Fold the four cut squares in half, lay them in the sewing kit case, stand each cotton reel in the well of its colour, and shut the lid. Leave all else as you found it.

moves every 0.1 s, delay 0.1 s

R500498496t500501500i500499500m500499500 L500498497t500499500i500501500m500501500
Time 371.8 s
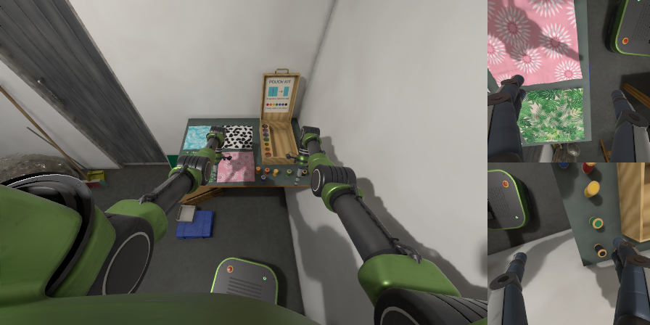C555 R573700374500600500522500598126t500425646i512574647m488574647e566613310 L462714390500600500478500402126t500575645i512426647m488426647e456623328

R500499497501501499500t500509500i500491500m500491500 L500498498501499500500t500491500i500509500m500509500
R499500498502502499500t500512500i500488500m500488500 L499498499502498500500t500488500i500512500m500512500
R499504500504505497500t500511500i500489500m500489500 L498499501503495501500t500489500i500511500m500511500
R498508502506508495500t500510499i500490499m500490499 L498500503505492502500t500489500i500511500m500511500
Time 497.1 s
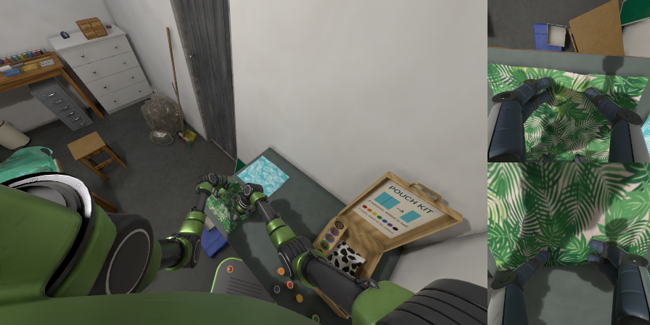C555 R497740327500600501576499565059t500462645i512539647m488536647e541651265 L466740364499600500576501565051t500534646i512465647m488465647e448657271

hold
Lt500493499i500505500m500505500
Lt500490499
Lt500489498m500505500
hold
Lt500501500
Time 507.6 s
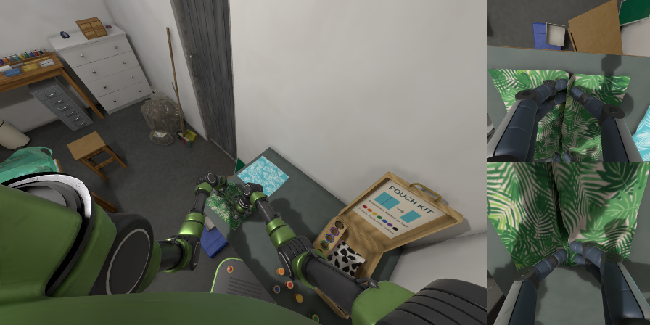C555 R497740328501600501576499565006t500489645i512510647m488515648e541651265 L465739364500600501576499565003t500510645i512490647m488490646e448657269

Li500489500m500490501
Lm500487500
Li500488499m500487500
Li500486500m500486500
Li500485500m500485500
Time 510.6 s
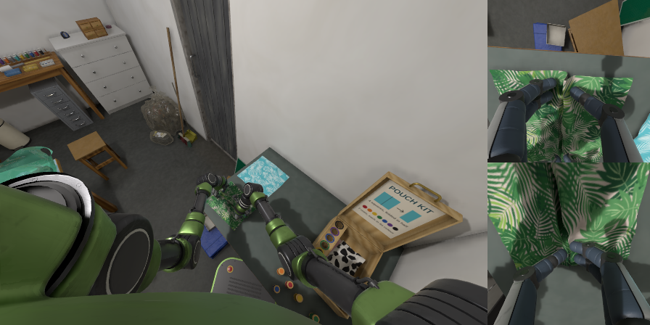C555 R497740328501600501576499565006t500489645i512510647m488515648e541651265 L465740364500600500576500565022t500510645i512475647m488469647e448657270

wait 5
Li500503500m500511499
hold
hold
hold
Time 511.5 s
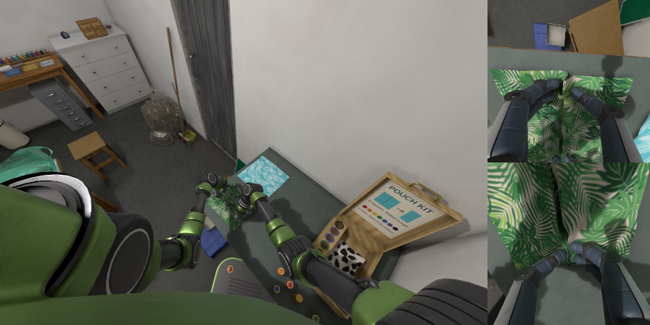C555 R497740328501600501576499565006t500489645i512510647m488515648e541651265 L465740364500600500576500565018t500510645i512479647m488472647e448657271

hold
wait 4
Li500507500m500513499
hold
hold
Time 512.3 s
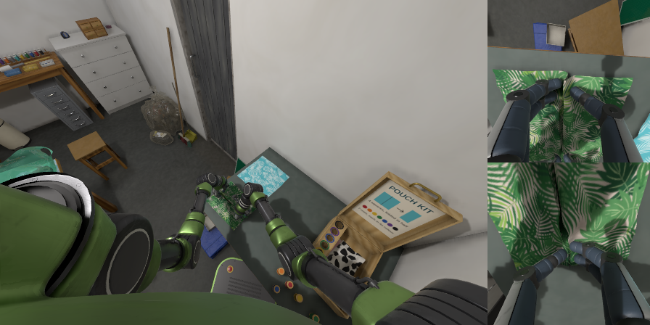C555 R497740328501600501576499565006t500489645i512510647m488515648e541651265 L465740364500600500576500565014t500510645i512483647m488475647e448657271

hold
hold
hold
hold
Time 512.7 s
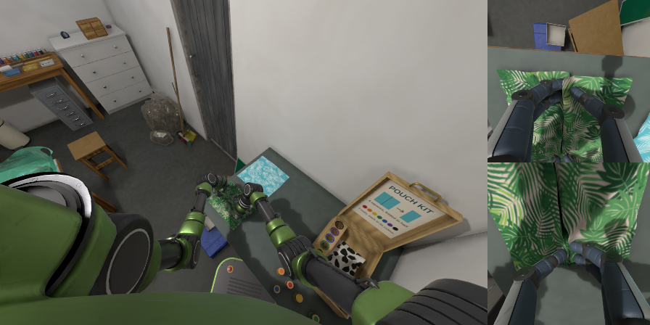C555 R497740328501600501576499565006t500489645i512510647m488515648e541651265 L465740364500600500576500565009t500510645i512486647m488483647e448657270

Lm500504500
hold
hold
Li500505500m500509499
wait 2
Lm500506499
hold
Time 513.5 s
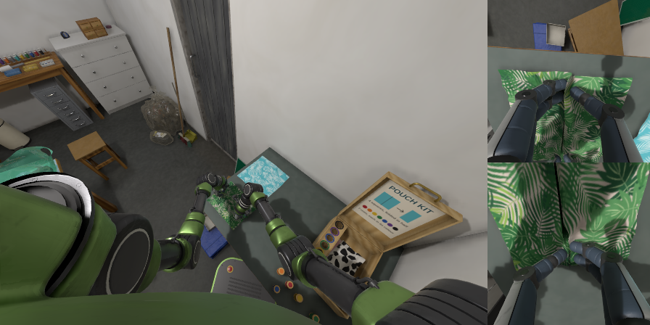C555 R497740328501600501576499565006t500489645i512510647m488515648e541651265 L465740364500600500576500565005t500510645i512491647m488487647e448657271

Li500501500
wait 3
Lt500496499i500504497m500507497
hold
Li500504498
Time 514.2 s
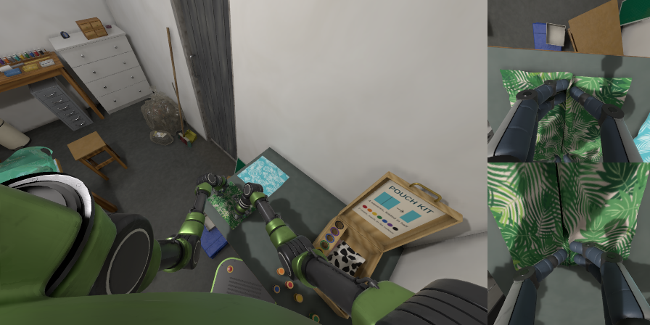C555 R497740328501600501576499565006t500489645i512510647m488515648e541651265 L465741364500600500576500566001t500510645i512493646m488491646e448657270

hold
hold
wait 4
Rt500505499i500494498m500490497
hold
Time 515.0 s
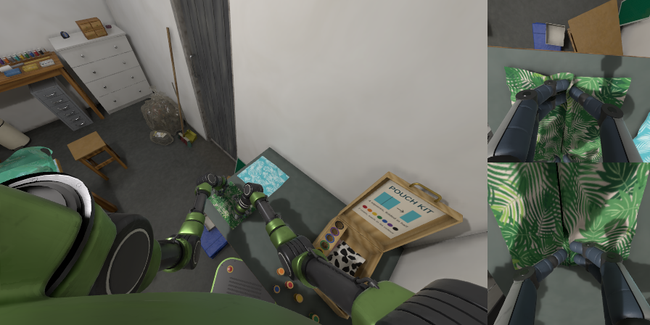C555 R497740328501600501576499565006t500489645i512510647m488515648e541651265 L466741364500600501576499566000t500509645i512492645m488492645e448657270

Ri500495498
R501502498500500500500
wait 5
R501501498 L500500499
R500499498 L500499499
R500497499 L500496498
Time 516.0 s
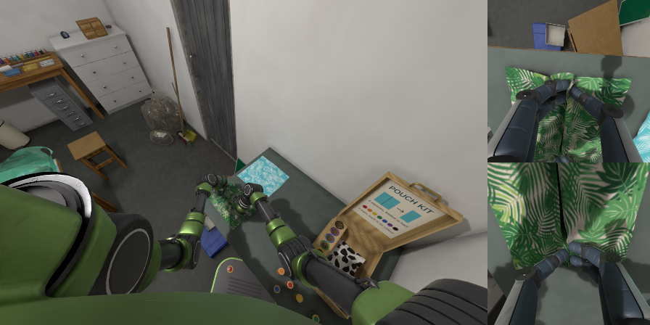C555 R497740328500600501576499565000t500491645i512508646m488508646e541651265 L466741364500600501576499566000t500509645i512493645m488492645e448657270

R500494499499500500500 L501493498
R500491500 L501490498
R500489500 L501488498
R500488500 L501488498
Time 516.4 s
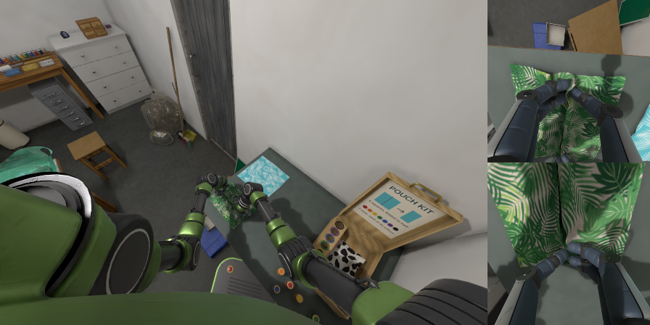C555 R497738327500600500576500565000t500492645i512507646m488506645e542651264 L466738364500600501576499566000t500509645i512493645m488493645e448657269

R500488499 L501488498
R500487499 L502488498
R500488499 L501488498499500500500
R500488500 L501487499
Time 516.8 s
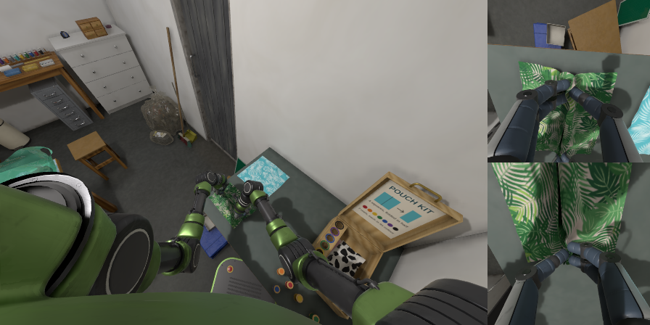C555 R497735328500600500576500565000t500492645i512507645m488506645e542652263 L466735363500600501576499566000t500509645i512493645m488493645e448658268

R500488500 L501488499
R500489499 L501489499
R500491499 L501492498
L501494499
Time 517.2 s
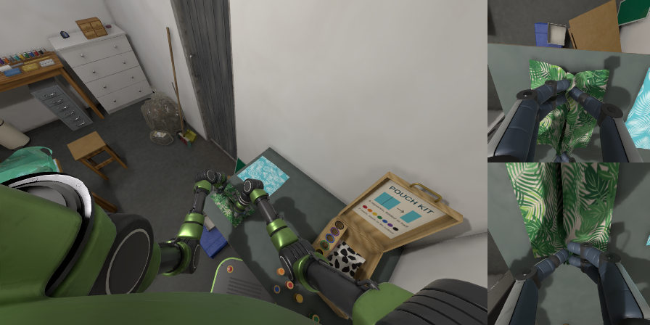C555 R497731328500600500576500565000t500492645i512507645m488506645e542652262 L466731363500600500576500565000t500509645i512493645m488494645e448658267

hold
hold
hold
R501498499 L500498499
R501495499 L500495499
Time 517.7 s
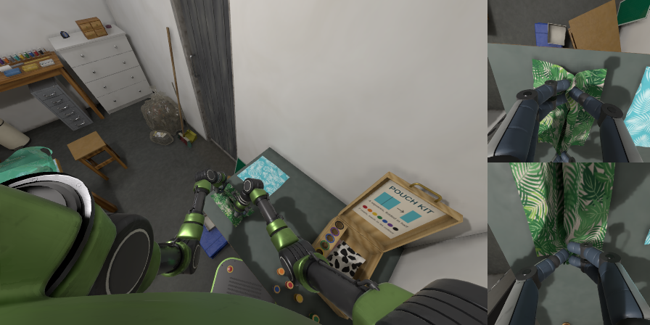C555 R497730328500600500576500565000t500492645i512507645m488506645e542652262 L466730363500600500576500565000t500509645i512493645m488494645e448658267

R501491499 L500491499
R500487499 L500487499
R500484499 L500483499
R500481499 L500481499
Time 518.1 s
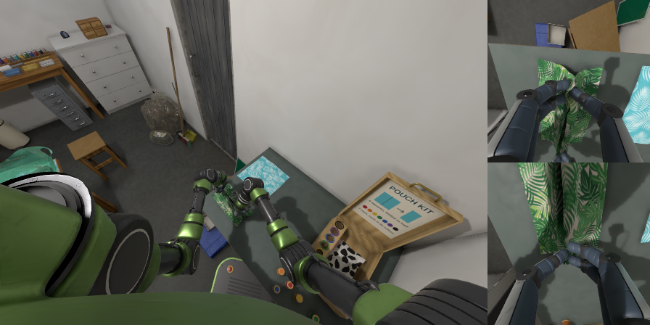C555 R497728328500600500576500565000t500492645i512507645m488506645e543653261 L466728363500600500576500566000t500509645i512493645m488494645e448658266

R501480498 L501479499
R500479498 L501479498
R500479498500501500500 L502478499500501501500
R499478498500502500500 L502479499500502500500
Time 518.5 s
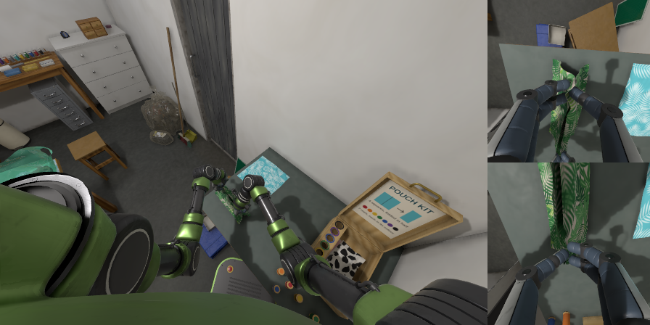C555 R497722328500600500576500565000t500492645i512507645m488506645e543653260 L466722363500600500576500565000t500509645i512493645m488494645e448658266

R499479496500503500500 L503479500500504500500
R498480494500505500500 L504479500500506500500
R497481492500508500500 L507480501500508500500
R495482490500511500500 L509482500500511500500
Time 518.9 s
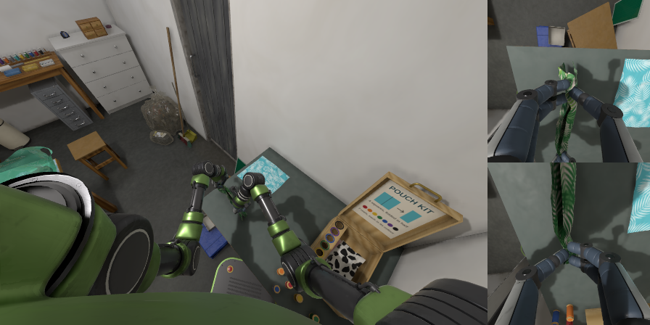C555 R496714327500600500578500562000t500492645i512507645m488506645e544654258 L467714363500600500579500562000t500509645i512493645m488494645e448658266

R494484488500513501500 L511484501500513500500
R493486487500514501500 L512486501500514500500
R493489487500515500500 L513488501500515500500
R492490488500515500500 L513489500500515500500
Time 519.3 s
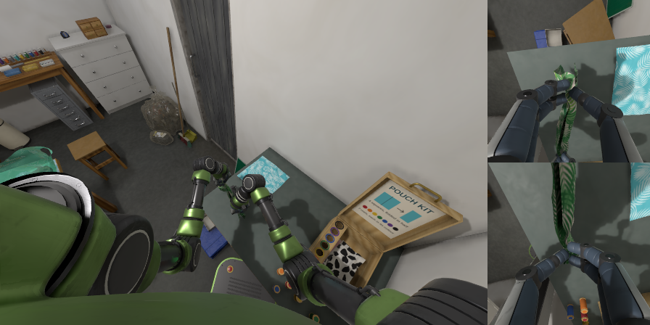C555 R494709323500600500587500550000t500492645i512507645m488506645e545655254 L471709364500600500587500550000t500509645i512493645m488494645e449657269

R492492488500515500500 L513491500500515500500
R491493489500515500500 L514492499500515500500
R491494489500515500500 L514494498500515500500
R491495489500515500500 L514495498500515500500
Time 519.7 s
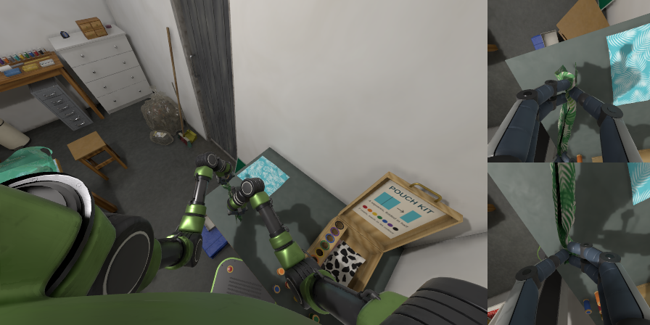C555 R491707320500600500593500536000t500492645i512507645m488506645e547656249 L474706364500600500593500536000t500509645i512493645m488494645e449657272

R492496490500514501500 L513496498500514499500
R493497491500512501500 L513496498500512499500
R494498494501509500500 L510498498500509500500
R496498495501506500500 L507498498500506500500
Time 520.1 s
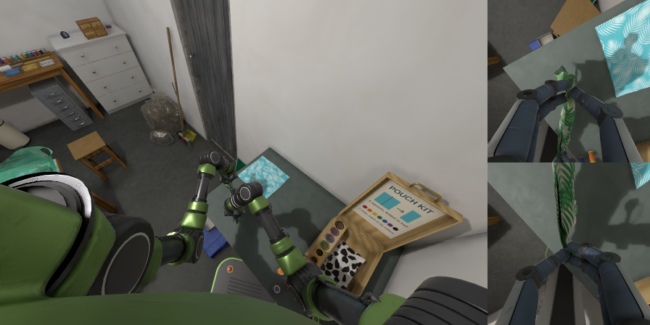C555 R488705317500600500598500520000t500492645i512507645m488506645e548657245 L479705364500600500598500520000t500509645i512493645m488493645e450656275

R498499497
R500499498500502500500
hold
hold
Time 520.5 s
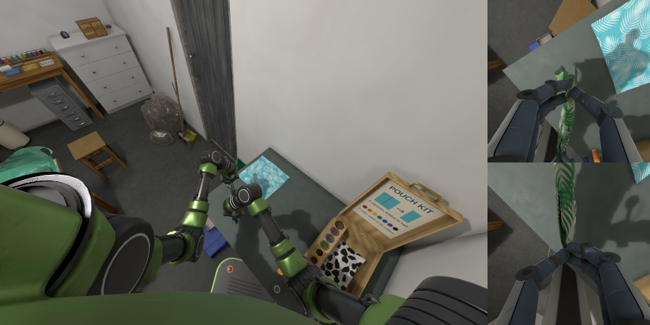C555 R487705316500600500599500515000t500492645i512507645m488506645e548657244 L480705364500600500599500515000t500509645i512493645m488493645e450656276

hold
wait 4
B500500499
B500500493
B500500483
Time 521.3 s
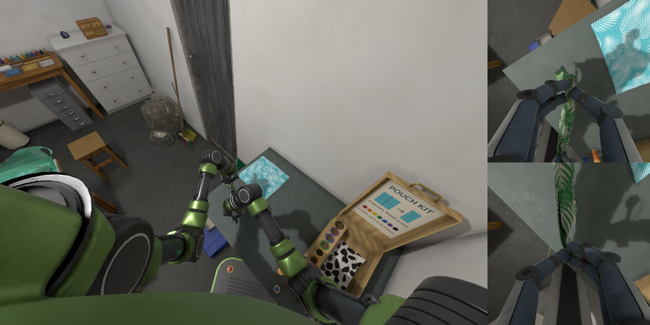C555 R487705316500600500599500514000t500492645i512507645m488506645e548657244 L480705364500600500599500515000t500509645i512493645m488493645e450656276

B500500473
B500500464
B500500455
B500500446
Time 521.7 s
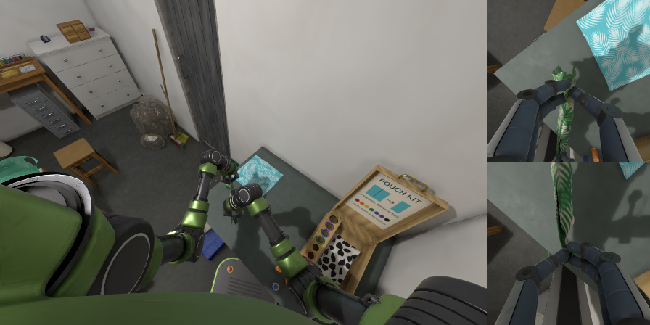C555 R488705316500600500599500515000t500492645i512507645m488506645e548657244 L480705364500600500599500515000t500509645i512493645m488493645e451656276

B500500439
B500500432
B500500427
B500500423
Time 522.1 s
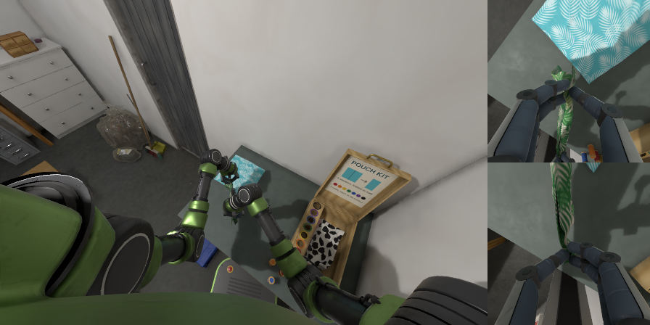C555 R487705316500600500599500515000t500492645i512507645m488506645e548657244 L480705364500600500599500515000t500509645i512493645m488493645e451656276

B500500421
B500500419
B500500419
B500500419
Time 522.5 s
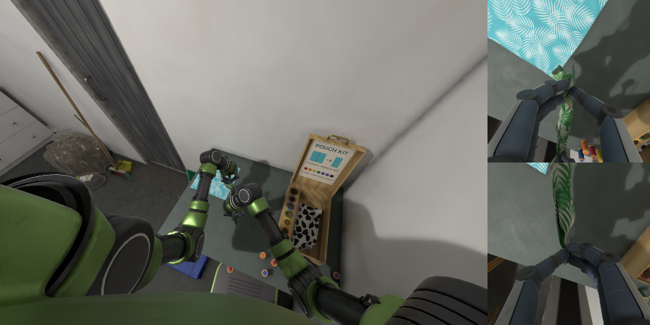C555 R487705316500600500599500515000t500492645i512507645m488506645e548657244 L480705364500600500599500515000t500509645i512493645m488494645e450656276

B500500422
B500500425
B500500430
B500500435
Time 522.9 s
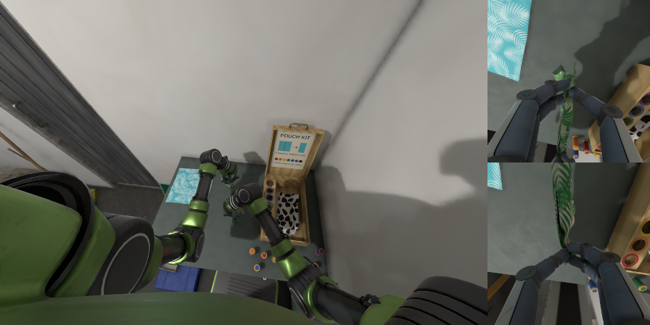C555 R487705316500600500599500515000t500492645i512507645m488506645e548657244 L480705364500600500599500515000t500509645i512493645m488494645e450656276

B500500442
B500500450
B500500459
B500500468
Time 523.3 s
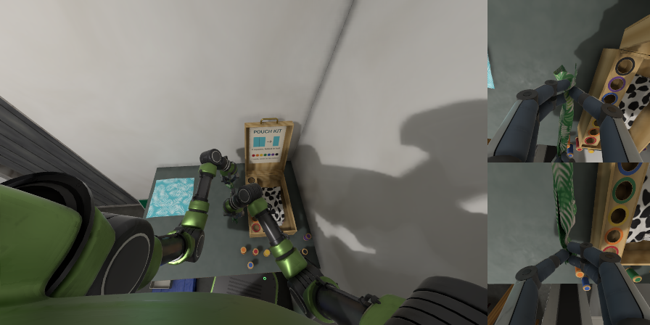C555 R487705316500600500599500515000t500492645i512506645m488506645e548657244 L480705364500600500599500515000t500509645i512494645m488494645e450656276

B500500478
B500500488
hold
hold
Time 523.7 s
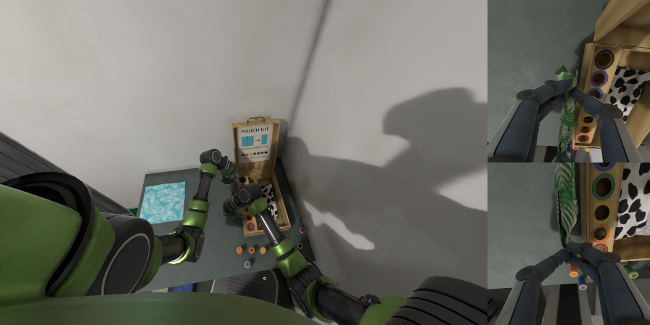C555 R487705316500600500599500515000t500492645i512506645m488506645e548657244 L480705364500600500599500515000t500509645i512494645m488494645e450656276

hold
hold
hold
hold
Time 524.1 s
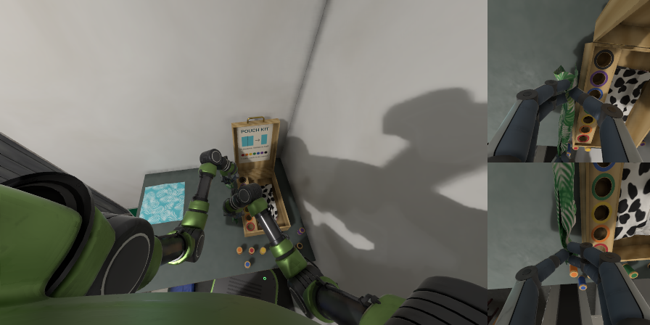C555 R487705316500600500599500515000t500492645i512506645m488506645e548657244 L480705364500600500599500515000t500509645i512494645m488494645e451656276

hold
hold
hold
hold
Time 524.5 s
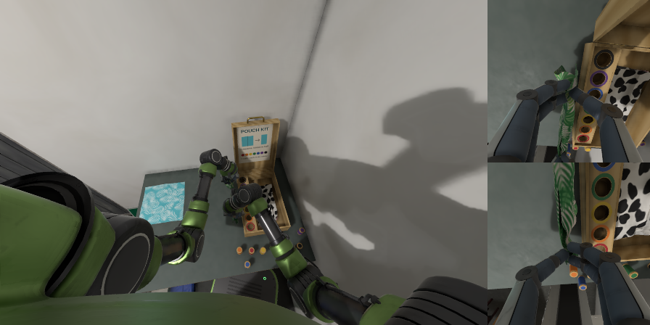C555 R487705316500600500599500515000t500492645i512506645m488506645e548657244 L480705364500600500599500515000t500509645i512494645m488494645e450656276

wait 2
R502500499 L502500499
R504500499 L505500499
R509500499 L509501500
R513501500 L514502500
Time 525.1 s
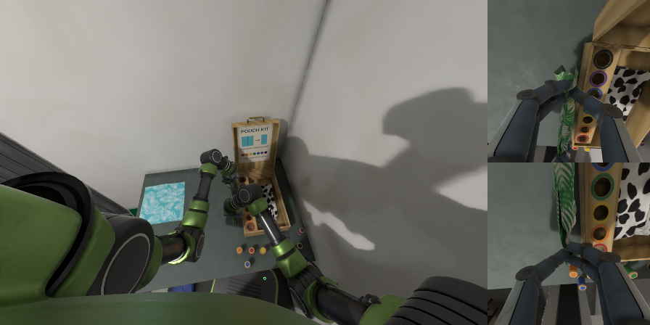C555 R488705316500600500599500515000t500492645i512506645m488506645e548657244 L481705364500600500599500515000t500509645i512494645m488494645e451656276

R518501500 L518503501500501500500
R520502501 L521504501
R522502501500501500500 L523504501
R523503501 L524504501
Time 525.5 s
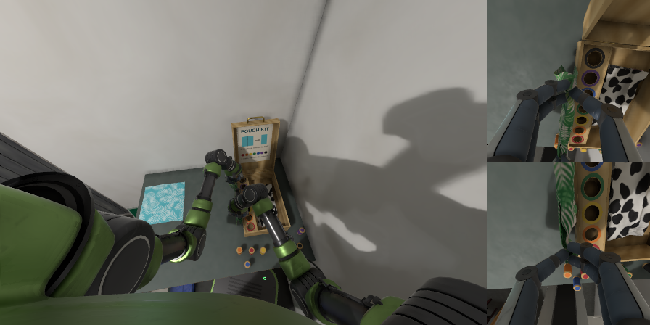C555 R493705317500600500599500515000t500492645i512506645m488506645e550658243 L486706364500600500599500514000t500509645i512494645m488494645e452656277

R523503501 L524504502
R523503502 L523504502
R523503502 L523504502
R523503502 L522504502
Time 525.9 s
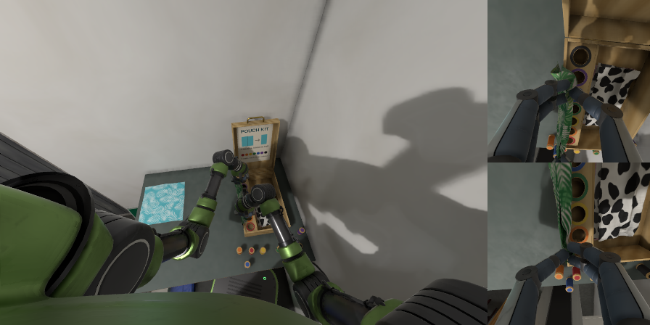C555 R501707318500600500599500514000t500492645i512506645m488506645e551658241 L495708365500600500599500514000t500509645i512494645m488494645e454655279

R524503502 L522504502
R524503502 L522503502
R523504502 L522504502
R523504502 L522505502
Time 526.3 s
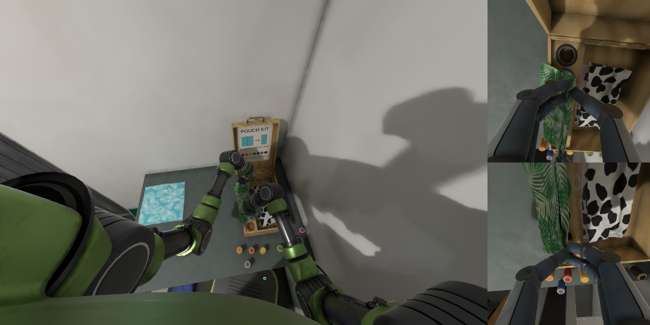C555 R508708319500600500599500514000t500492645i512506645m488506645e553658239 L501709366500600500599500514000t500509645i512494645m488494645e456654282

R523505502 L522505502
R523506502500500499500 L522506502
R522508502 L521507502
R521509502500500498500 L521508502501500499500
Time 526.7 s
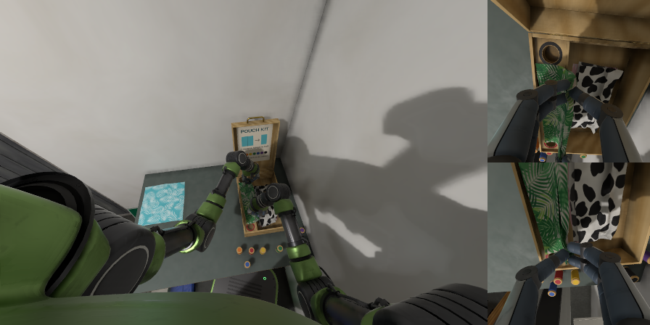C555 R516710320500600500599500514000t500492645i512506645m488506645e554658238 L509712367500600500599500514000t500509645i512494645m488494645e459653284

R521509502 L520508502
R521510502501500497500 L520509502
R520511501 L520510502501500498500
R520512501501500497500 L519511502
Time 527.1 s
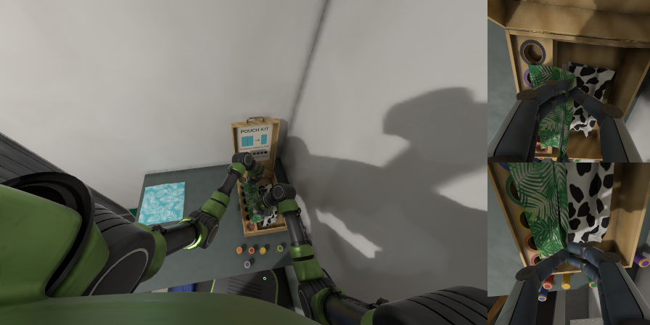C555 R524713321502600500599498514000t500492645i512506645m488506645e554658238 L516715368501600500599499514000t500509645i512494645m488494645e461652287

R519513502 L518512502
R518514502500500498500 L517513501500500498500
R518514502500500498500 L517513501
R517515501500500497500 L516514501
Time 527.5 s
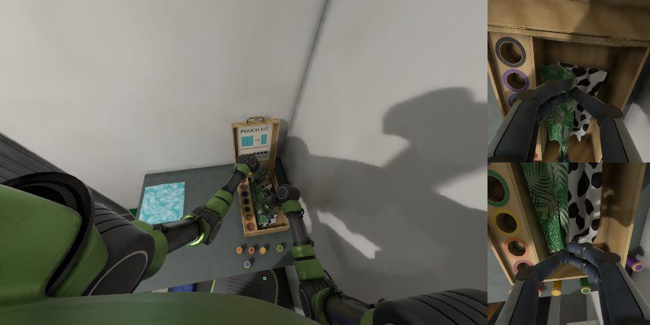C555 R530718322504600501599496514000t500492645i512506645m488506645e554658238 L522719369503600500599497514000t500509645i512494645m488494645e464650289

R516516501500500497500 L514516501501500499500
R515517501501500497500 L513516501501500498500
R514518501501500497500 L513517501
R513518501501500497500 L512517501500500498500
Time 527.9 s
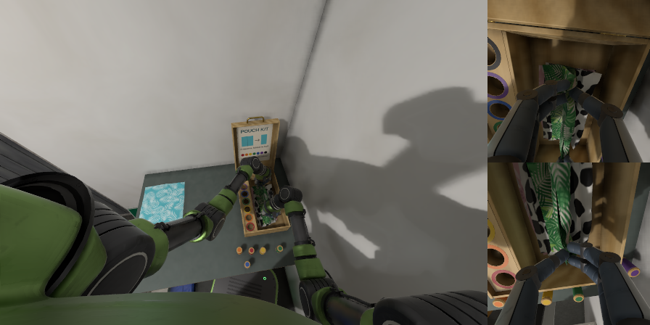C555 R535723322507600501599493514000t500492645i512506645m488506645e554658238 L527725369504600501599496514000t500509645i512494645m488494645e467649292

R512519501501500496500 L511518501500500498500
R511520501 L509518500501500498500
R508519500500500497500 L508517501501500498500
R506517500 L506515500
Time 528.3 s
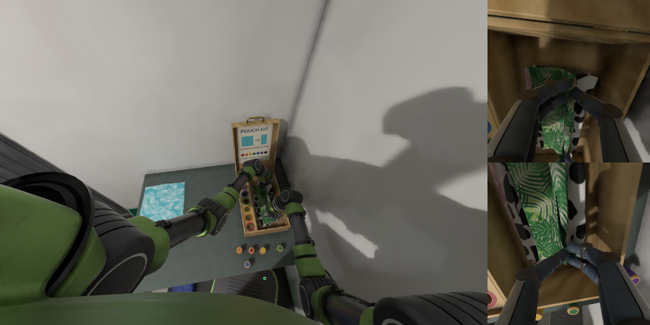C555 R539730323511599502598489514000t500492645i512506645m488506645e555658239 L531731370506600501599494514000t500509645i512494645m488494645e470646296

R504513499 L503512500
R503509499 L502508499
R501505499
L500501499
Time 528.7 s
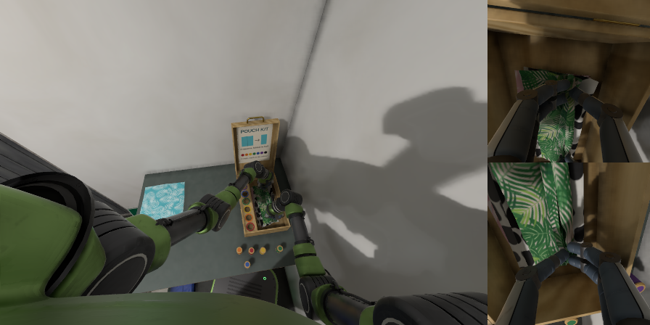C555 R541734323512599501598488514000t500492645i512506645m488506645e555658240 L532735370507600501599493514000t500509645i512494645m488494645e472644299

hold
hold
hold
hold
hold
R499500499 L499499499
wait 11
R499497499 L499497499
R498494498500500501500 L498494499
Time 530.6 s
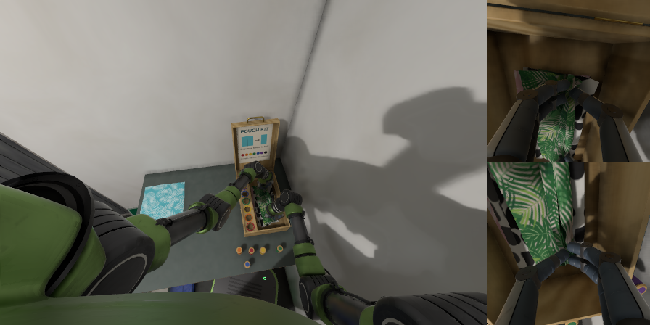C555 R541735323512599501598488514000t500492645i512506645m488506645e555658240 L532735370507600501599493514000t500509645i512494645m488494645e472644299

R495489498500500502500 L495489499
R493484497500500503500 L493484498
R490478497500500504500 L490478497
R488475497500500504500 L489475498
